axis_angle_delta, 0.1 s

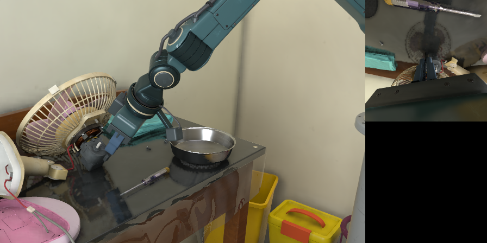R 601 18 57, 44 -37 -82, 38 90 -20, 5. Camera 537 856 426, -8 -93 -35, -100 7 4

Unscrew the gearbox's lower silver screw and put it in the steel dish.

position: 0.0 0.0 0.0; rotation: -0.41 0.40 0.82 6.7; gripper: 0.0
